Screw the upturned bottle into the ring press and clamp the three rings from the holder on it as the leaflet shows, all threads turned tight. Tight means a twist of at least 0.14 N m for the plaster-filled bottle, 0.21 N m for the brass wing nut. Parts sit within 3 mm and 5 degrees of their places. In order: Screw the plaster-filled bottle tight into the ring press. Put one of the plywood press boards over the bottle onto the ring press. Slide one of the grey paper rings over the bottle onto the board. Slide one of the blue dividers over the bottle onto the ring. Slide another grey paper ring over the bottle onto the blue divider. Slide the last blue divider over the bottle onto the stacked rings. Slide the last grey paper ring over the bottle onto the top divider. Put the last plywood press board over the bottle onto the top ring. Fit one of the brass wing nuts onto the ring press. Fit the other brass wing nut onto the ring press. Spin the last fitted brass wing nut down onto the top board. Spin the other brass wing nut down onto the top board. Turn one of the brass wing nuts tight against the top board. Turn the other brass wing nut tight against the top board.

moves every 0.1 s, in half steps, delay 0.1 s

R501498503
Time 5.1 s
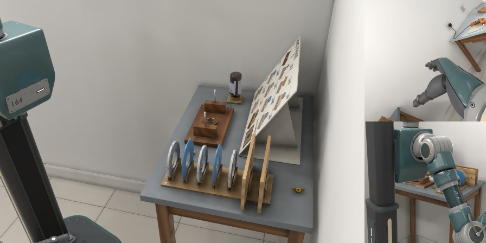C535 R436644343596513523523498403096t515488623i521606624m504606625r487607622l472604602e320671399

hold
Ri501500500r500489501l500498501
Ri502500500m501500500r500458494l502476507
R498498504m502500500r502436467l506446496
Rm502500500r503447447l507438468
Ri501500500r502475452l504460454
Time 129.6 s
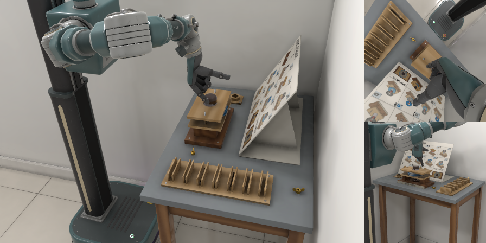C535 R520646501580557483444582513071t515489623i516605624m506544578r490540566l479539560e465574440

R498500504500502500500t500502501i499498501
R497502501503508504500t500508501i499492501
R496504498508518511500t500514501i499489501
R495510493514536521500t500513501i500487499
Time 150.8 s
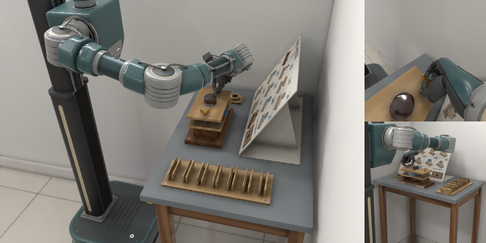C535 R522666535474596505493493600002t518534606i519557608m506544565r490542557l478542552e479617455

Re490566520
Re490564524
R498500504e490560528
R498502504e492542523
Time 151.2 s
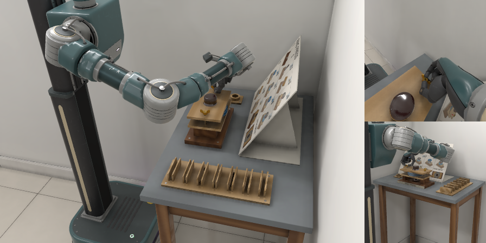C535 R522666534474596505493493600002t518534606i519557608m506544565r490542558l478541553e477630458

R498508504
R499508502
R499506502500502500500
R499502502500518500500
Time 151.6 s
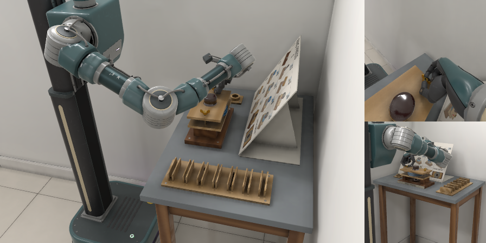C535 R522668535474596505493493600002t518533606i519557608m506544565r490542558l478541553e475636461

R499500502498540499500
R499500502499564497500
R498500499501580498500
R498498499501588498500
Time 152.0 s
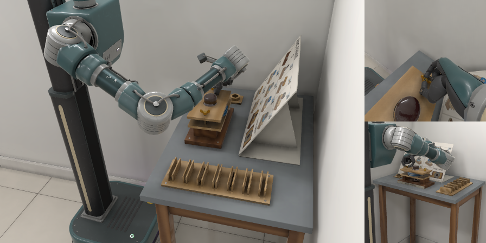C535 R522668535476597510517494598002t517533606i519557608m506544565r490542558l478541553e471638455

R497498501500590500500
R499498502502590501500t501503498r500500499
R498498504502590501500t501502498
R496500503500590500500t501503498m500501499l501500499
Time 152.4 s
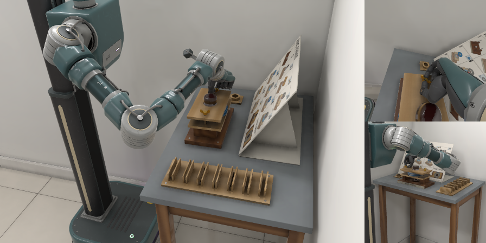C535 R522668534487597522570493571002t517533606i519557608m506544565r490542558l478541553e461642445

R496500503500592500500t502504497i501494497r500501499l500500499
R496500503500592500500t502505497i501494496m500501498
R496500503500588500500t502506497i501493496r500501499l500500499
R498498504499560502500i502492495r500500499
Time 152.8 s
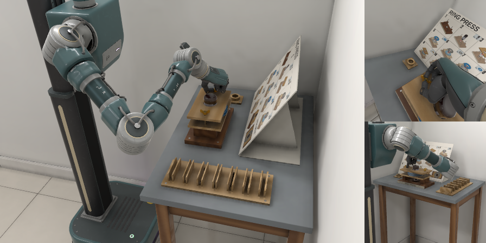C535 R522668534503597526598493516002t517534606i519557608m506545564r490543557l478541552e458649448

R498498504499528502500
Rt502506496i501492495
Rt502507496
R500500504497500501500
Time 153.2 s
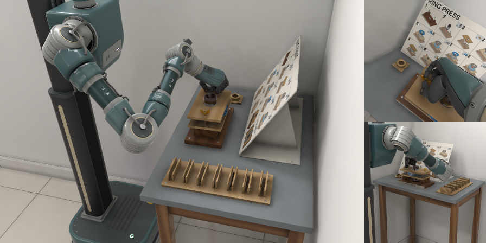C535 R522668534510596525599493489002t517534607i519557608m506545563r490543556l478541551e459653454

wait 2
Rt501504498i501496498
Rt500501500i500499500
Rt500499500i500501500
Rt500498500i500502500
Rt501497501i500502500
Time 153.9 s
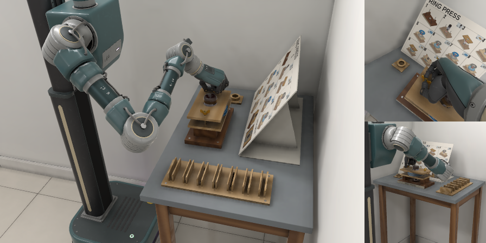C535 R522668534510597524599493489004t516533607i518558609m506545563r490543556l478541551e460653455

Rt501496501i500503500
Rt500493500i499508500m500499504r500498502l500499502
Rt500496499i499507499m500498507r500499504l500499503
Rt500499499m500498507r500497505l501497504
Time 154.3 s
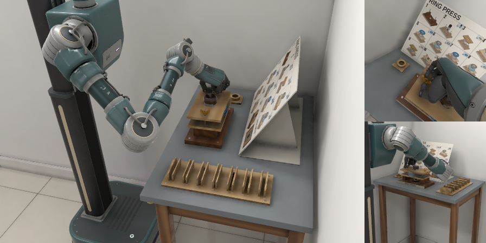C535 R523668534509597524599493489012t517527607i518564608m506544565r490542557l478541552e460652455

Rm500500506r500499506l501499505
Rm500500505
Rr500500504l500500503
R499494502
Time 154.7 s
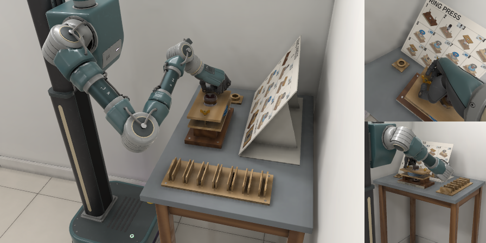C535 R523668534509597524599493489013t517527607i517567608m506543573r490540564l479539557e460652455

R499480502r500500502l500500502
R499464502492500494500e520478501
R496450503477500479500e533466506
R495448504465498468500
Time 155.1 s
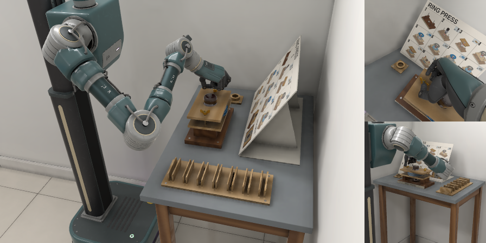C535 R523664534512597521599490490013t517527607i517567608m506543574r490540566l478539559e462651455

R495458504463498467500
R496474503471498474500
R499488502483500485500
hold
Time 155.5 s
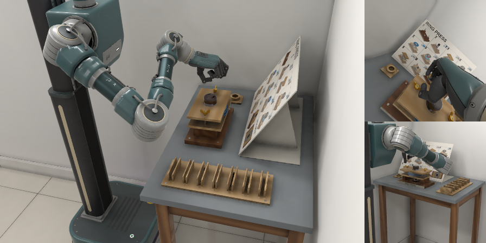C535 R523656533531595499595469495013t517527607i517567608m506543574r490540566l478539559e468644457

hold
hold
hold
Rt510505502i500506503m500500505r500500501
Rt534521501i500533510m498507527r500499513l501499503
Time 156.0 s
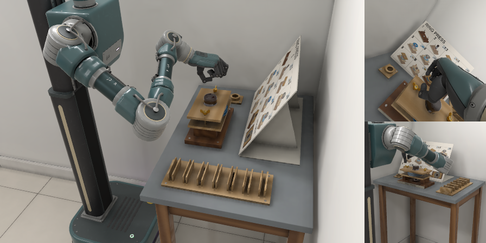C535 R523656533532595498595468496013t517527607i517567608m506543574r490540566l478539559e469644458

Rt547540491i501558502m497547551r497522546l497506527
Rt539554476i506561491m496592536r493573549l488538544
Rt513557466i508545480m497600502r492603517l478573528
Rt492542473i508521485m503564482r495585487l481573503
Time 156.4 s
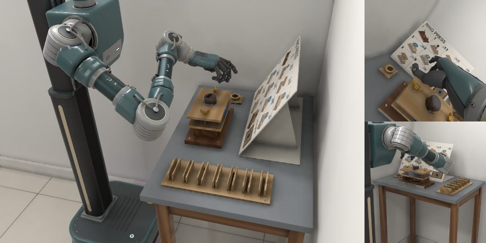C535 R523656533532595498595468496031t568571595i520629609m501606627r485580620l470554598e469644458

Rt490523483i505507494m503522486l494545488
Rt491506498i500493508m502497502r500510491l500513492
Rt497488509i492464525m500464517r501481513l501497502
Rt490473515i491432529m500416504r504434520l506467512
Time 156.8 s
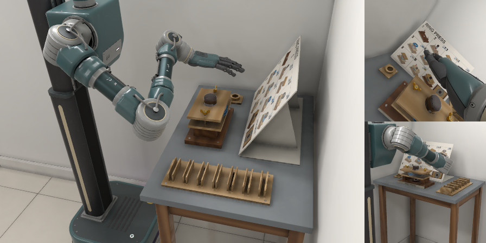C535 R523656533532595498595468496023t559602575i525638604m504643611r482643599l459615592e469644458

Rt480460510i494424518m502407469r507403489l515432496
Rt468454497i498444504m503435451r507419455l517431469
Rl508457457
Rt484479496i500490498l504487469
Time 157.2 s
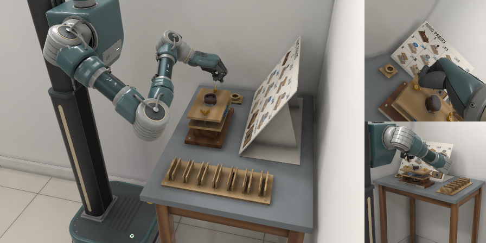C535 R523656533532595498595468496000t533558585i517558627m506545584r490542584l472542581e469644458

Rt495494497i500497499m500499495r500499492l504500489
Rt497497498i501494498r500501495l502500497
R503508499t498498498
R508520497
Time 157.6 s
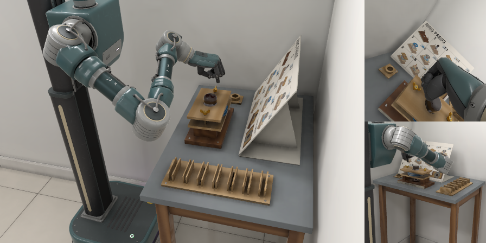C535 R523656533532595498595468496000t523545581i517548625m506543575r490540567l478539560e469644458

R511532497
R509538496i499502501
R505534498i499502501
R500524500
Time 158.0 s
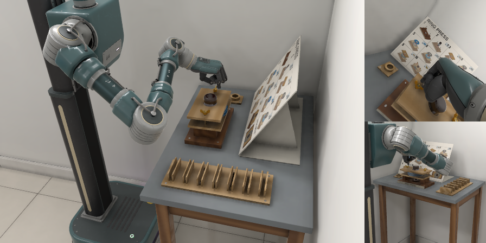C535 R525662532532595498595468496000t521544580i518547624m506543575r490540566l478539560e466646456

R490512497e494500490
R480506487
R472500488
R468500492
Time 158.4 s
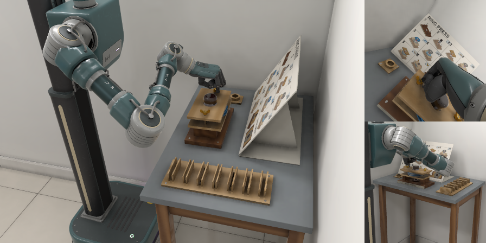C535 R523665530532595498594468496000t521544580i517547624m506543575r490540566l478539560e464647454

R470498505
R473500513
R481500524
R491500531i500498499
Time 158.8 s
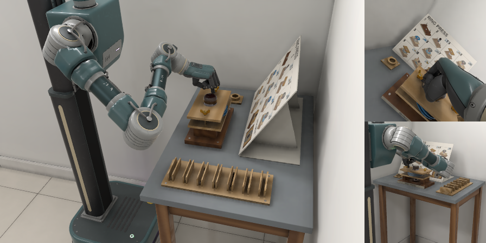C535 R518665530532595498594468495000t521544580i517549625m506543575r490540566l478539560e463648454

R504500536i500497499
R514500534
R522500527e518492521
R528500519
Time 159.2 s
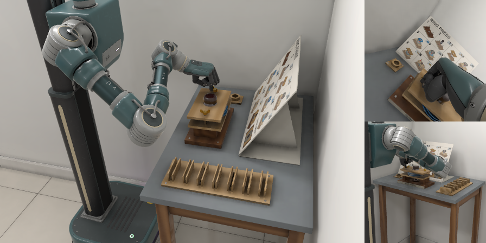C535 R519665536532595498595468495000t521544580i518545623m506543575r490540566l478539560e465650459

R529500504
R527498491i499503501
R519498481
R509498473i499505502
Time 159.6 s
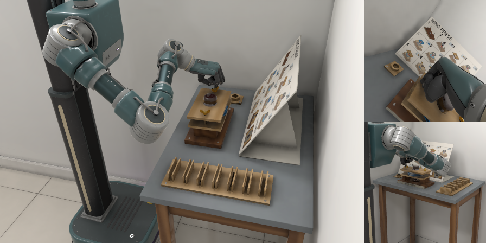C535 R524665536532595498595468496000t521544580i518544623m506543575r490540566l478539560e467648460

R495500470
R486500470i499505502
R476500476i499504501
R470498484
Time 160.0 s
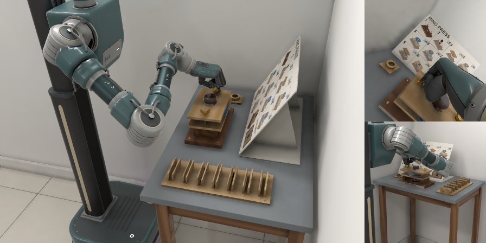C535 R524665531532595498595468496000t521544580i517550625m506543575r490540566l478539560e465648455

R468500497
R469500508e499502502
R477500522
R487500529
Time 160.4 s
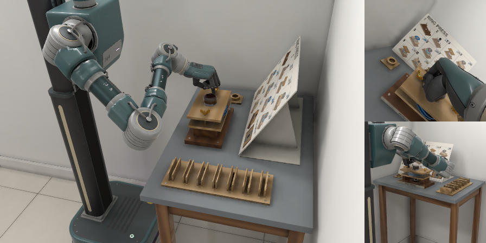C535 R518665530532595498594468495000t521544580i517550625m506543575r490540566l478539560e462649453

R499500536
R510500537i500501500
R521500529i500501500
R528500519
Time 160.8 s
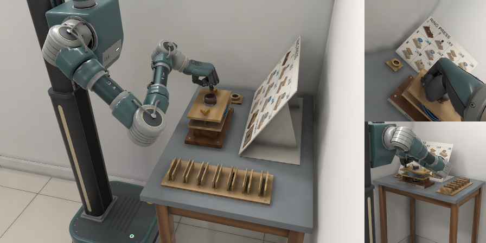C535 R519665536532595498595468495000t521544580i518546624m506543575r490540566l478539560e465649459

R529500506i500503501
R526500493i499506502
R520500483
R511500474e493488474
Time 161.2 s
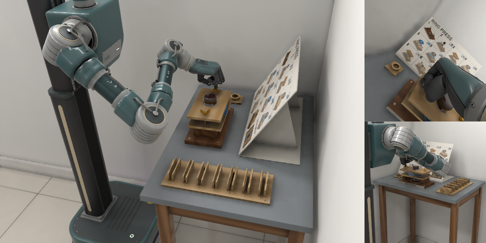C535 R524665537532595498595468496000t521543580i518545623m506543575r490540566l478539560e467649460

R500500470
R489498469
R477500475i499505501
R469500482i499504501
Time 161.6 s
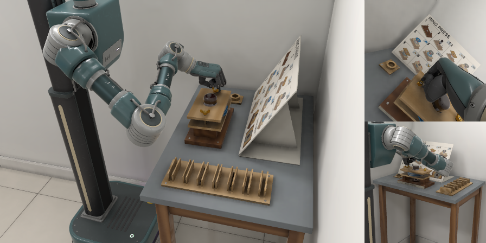C535 R524665531532595498595468496000t521544580i517549625m506543575r490540566l478539560e465647455

R467500494
R469500507
R476500521
R485500528i500499499
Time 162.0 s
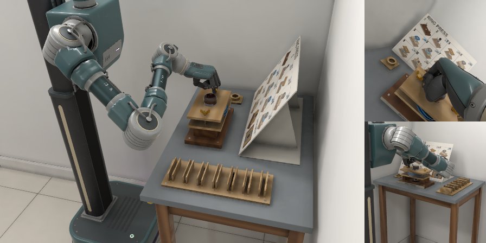C535 R519665530532595498594467495000t521544580i516552626m506543575r490540566l478539560e463648453

R496500534i500498499
R508500536i500498499
R517500536e519496524
R526500525e517490515
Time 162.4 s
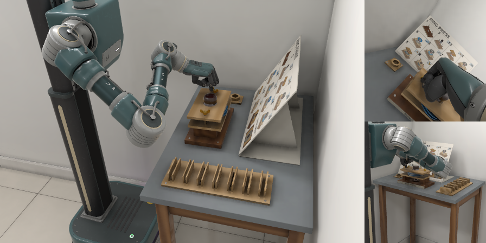C535 R519665535532595498595468495000t521544580i518545624m506543575r490540566l478539560e465650458

R529500509i499503501
R527500496i499506502
R522498484
R515498476i499504501
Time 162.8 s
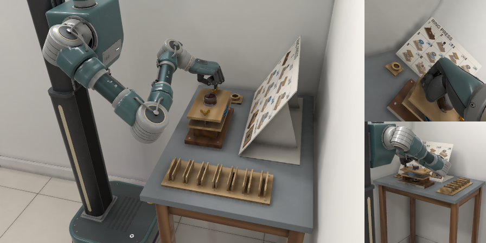C535 R524665537532595498595468496000t521543580i518545623m506543575r490540566l478539560e467648460

R501500471i499505501
R491500470
R480500474
R471500478i499505501
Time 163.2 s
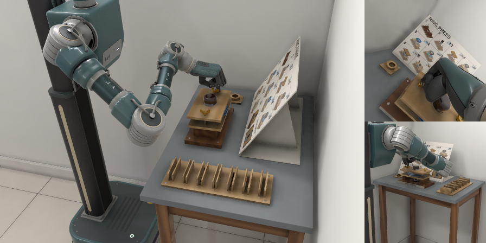C535 R524665532532595498595468496000t521544580i517547624m506543575r490540566l478539560e465648456

R467500490i499505501
R467500503
R473500517e504502509
R482500527i500501500
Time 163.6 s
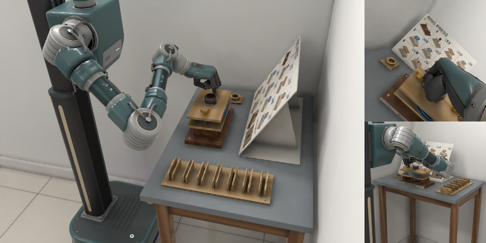C535 R519665530532595498594467495000t521544580i517552626m506543575r490540566l478539560e462649453

R494500533
R504500536i500500499
R516502538
R526502527
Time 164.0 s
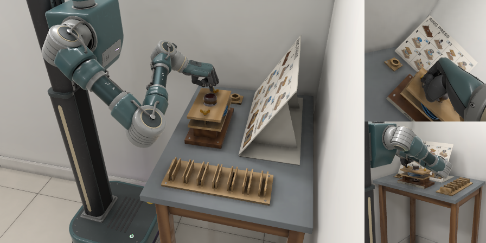C535 R518665535532595498595468495000t521544580i517547624m506543575r490540566l478539560e465649458

R530500511i499503501
R526498498
R521498486i499504501
R516500479i499505501
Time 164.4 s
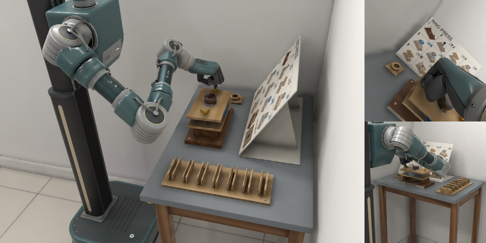C535 R524665537532595498595468496000t521544580i518545623m506543575r490540566l478539560e467649461

R505500473
R493500469i499508502e487492468
R481500472i499508502
R474500475
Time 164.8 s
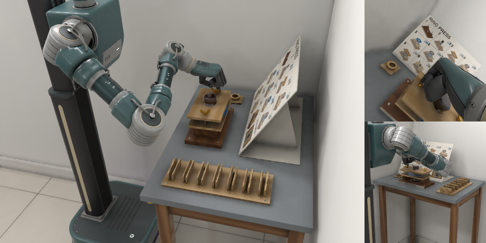C535 R524665532532595498595468496000t521544580i517547624m506543575r490540566l478539560e465648457

Ri499506501
R493498496i499503500
R508494506
R517486511
